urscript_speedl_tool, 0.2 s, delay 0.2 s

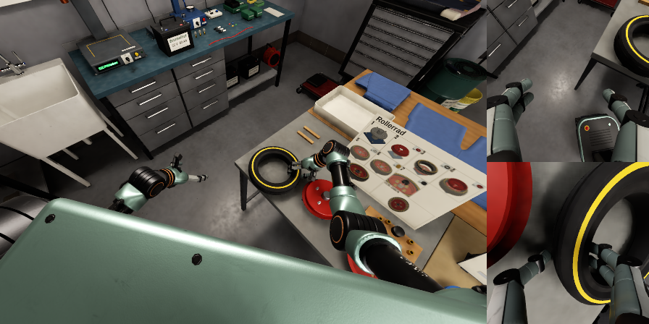R 255 765 393, -36 93 9, -90 -37 21, 51, tips 0 -34 146, 12 34 147, -12 34 147. L -211 646 342, 25 79 56, 92 0 -40, 107, tips 0 63 145, 12 -61 147, -12 -62 147. Base. Camera 797, 0 86 51, 100 0 0

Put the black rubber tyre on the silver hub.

speedl(in_tool([0.000, 0.000, 0.000, 0.00, 0.00, 0.00]), a=5) # right
rq_move(200) # right
set_thumb([0.000, 0.117, -0.058]) # right
set_index([0.000, -0.097, -0.035]) # right
set_middle([0.000, -0.097, -0.035]) # right
speedl(in_tool([0.000, 0.000, 0.000, 0.00, 0.00, 0.00]), a=5) # left
rq_move(39) # left
set_thumb([0.000, 0.000, 0.000]) # left
set_index([0.000, 0.000, 0.000]) # left
set_middle([0.000, 0.000, 0.000]) # left
set_base([0.000, 0.000, 0.00])
